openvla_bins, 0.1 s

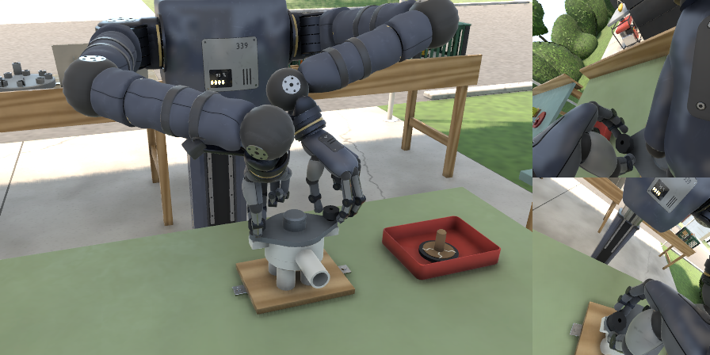R -15 74 845, 0 91 42, -2 -42 91, 33, tips 15 23 124, 24 70 126, 6 71 126, -10 40 66, -21 39 60. L 113 56 883, 0 91 42, -82 -24 52, 32, tips 15 -23 124, 24 -71 126, 7 -71 125, -10 -40 66, -21 -39 59. Base. Camera 558, 0 -91 -42

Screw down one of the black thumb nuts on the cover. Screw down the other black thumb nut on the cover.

128 128 128 128 129 128 60 128 128 128 128 127 128 128 127 128 128 128 128 128 128 128 128 128 128 128 128 128 61 128 127 128 128 129 128 128 129 128 128 128 128 128 128 128 128 128 128
